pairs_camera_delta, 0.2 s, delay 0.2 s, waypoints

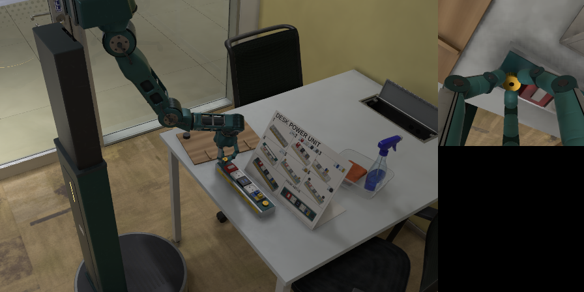R 26 53 1963, -1 77 63, 53 54 -65, 19, tips 0 -17 152, 16 9 151, -16 9 152. Base. Camera 1323, 2 -78 -62

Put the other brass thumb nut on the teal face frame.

position x=+0 y=+4 z=+0 grip=-15 thumb thumb_x=+0 thumb_y=+11 thumb_z=-5 index index_x=-14 index_y=-8 index_z=-7 middle middle_x=+15 middle_y=-9 middle_z=-8 | base forward=+0 left=+0 turn_left=+0.0
